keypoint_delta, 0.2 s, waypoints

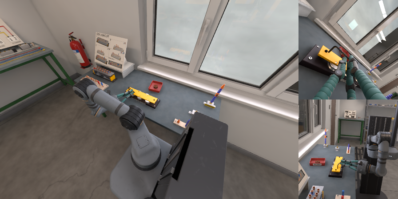R -147 589 601, 75 -1 66, -1 -100 0, 11. Base. Head -59 49. Camera 669, 0 75 66, 100 0 0

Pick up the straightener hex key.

R501500510500489500500510500
